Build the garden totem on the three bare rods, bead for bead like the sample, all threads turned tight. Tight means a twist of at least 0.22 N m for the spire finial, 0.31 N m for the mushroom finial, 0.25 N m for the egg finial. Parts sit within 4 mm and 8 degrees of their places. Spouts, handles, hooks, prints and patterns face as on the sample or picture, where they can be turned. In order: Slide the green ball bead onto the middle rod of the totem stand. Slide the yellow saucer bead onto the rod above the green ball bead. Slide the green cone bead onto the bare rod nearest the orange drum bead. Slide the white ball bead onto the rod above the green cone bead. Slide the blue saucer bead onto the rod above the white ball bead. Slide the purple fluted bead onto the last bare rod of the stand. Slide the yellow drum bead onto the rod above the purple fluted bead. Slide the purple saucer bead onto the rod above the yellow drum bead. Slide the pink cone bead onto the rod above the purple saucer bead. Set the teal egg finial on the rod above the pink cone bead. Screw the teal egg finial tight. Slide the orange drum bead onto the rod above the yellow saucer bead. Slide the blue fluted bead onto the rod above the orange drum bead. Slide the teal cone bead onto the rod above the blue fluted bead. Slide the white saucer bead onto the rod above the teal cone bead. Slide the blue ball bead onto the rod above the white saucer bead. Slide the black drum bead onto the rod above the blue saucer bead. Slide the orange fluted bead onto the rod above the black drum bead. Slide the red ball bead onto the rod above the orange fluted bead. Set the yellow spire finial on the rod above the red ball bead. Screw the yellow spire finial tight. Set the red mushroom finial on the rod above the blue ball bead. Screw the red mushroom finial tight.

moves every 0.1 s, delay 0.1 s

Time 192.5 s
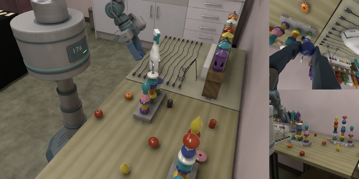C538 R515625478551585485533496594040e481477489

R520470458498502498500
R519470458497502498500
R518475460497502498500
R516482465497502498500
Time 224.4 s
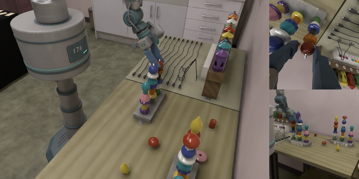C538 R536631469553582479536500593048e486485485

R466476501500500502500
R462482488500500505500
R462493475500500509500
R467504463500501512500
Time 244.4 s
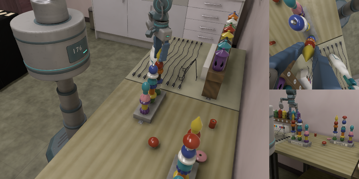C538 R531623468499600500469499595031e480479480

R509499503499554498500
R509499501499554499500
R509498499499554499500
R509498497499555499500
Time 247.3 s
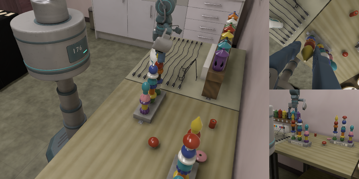C538 R534623460500600500510500400041e481481475

R506499503500451500500
R507499505500446500500
R506499507500445500500
R503499509500446499500
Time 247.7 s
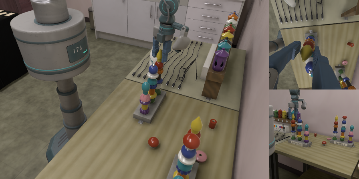C538 R537623462499600500574500433041e482482476

R502498509500446499500
R500498509500445500500
R498499509500445500500
R496499509501446500500
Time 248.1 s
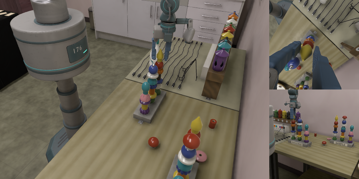C538 R538623466500600499600500508041e483482479

R494498508501446500500
R493499507500446500500
R492499505500446500500
R490498504500445500500
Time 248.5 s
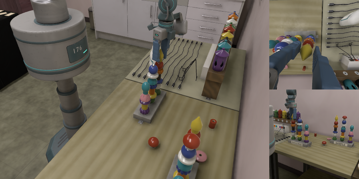C538 R536623469500600500562500578041e482481481

R489498502500445500500
R489499501500446500500
R489499499500446500500
R490499496500446500500
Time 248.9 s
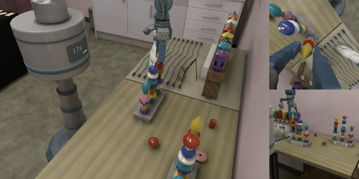C538 R532623470500600500486501599041e481479481

R491498494500445501500
R492498493500445501500
R493499492500446500500
R495499492500446500500
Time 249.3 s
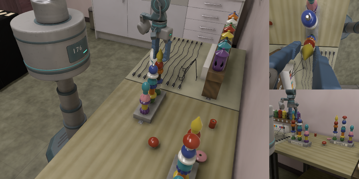C538 R529623468500600500418500557041e479478480

R496499491500445500500
R498499490500445500500
R500499490500446500500
R503498492500446500500
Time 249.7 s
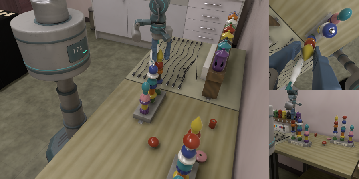C538 R528623464500600500402500479041e479478477

R505498493499447500500
R505499494499454500500
R503499496500465500460
R502499499500481500500
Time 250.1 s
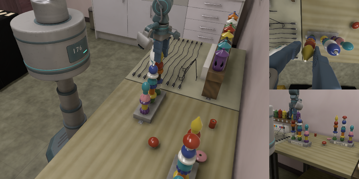C538 R531623461500600500441500419041e479479476

R500499501
R499499502500499499500
hold
hold
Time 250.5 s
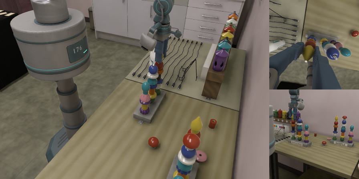C538 R531623461500600500451500413031e480480476

hold
hold
R496499501500513500500
R495499502501527500500
R494499504501540499500
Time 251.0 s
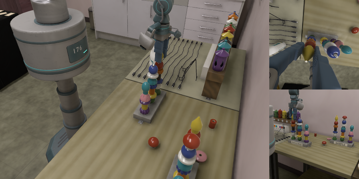C538 R531623461500600499440499420031e480480476

R494500506501549499500
R494500508501554500500
R496499510501555500500
R498499510501554499500
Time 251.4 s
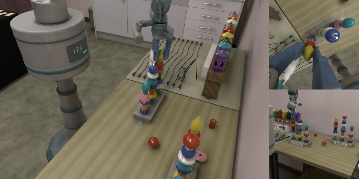C538 R529623463499600499402499482031e479479477

R500499511501554499500
R502499510501554499500
R504499510500554499500
R506499509500555499500
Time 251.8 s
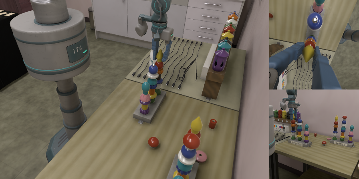C538 R529623467499600500419499559031e480479479

R507499508500555498500
R509499506500554498500
R509499505499554499500
R510499503499554499500
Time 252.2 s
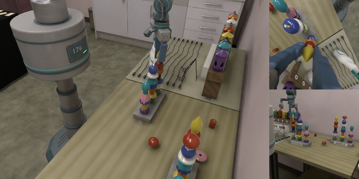C538 R532624469499600501488499599031e481480480

R510499501499554499500
R510498499499554499500
R510498497499555499500
R509498495499555499500
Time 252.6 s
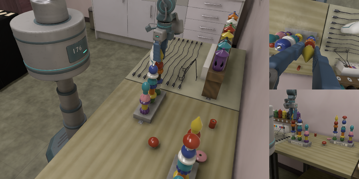C538 R535624468499600501564500577030e482481480

R508498494499554499500
R506498493499554500500
R504498492499555500500
R503498491499555500500
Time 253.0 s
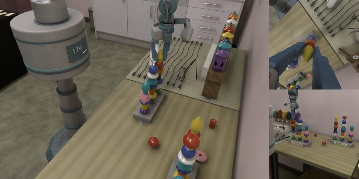C538 R537624465500600501600500505030e483482478

R501498491499555500500
R499498492499555501500
R497498492499554501500
R495498493500554500500
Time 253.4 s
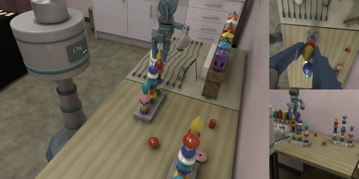C538 R536624462500600500572500430030e482482477

R494498495500553500500
R494498496500546500500
R495498498500536500500
R497498499500520500500
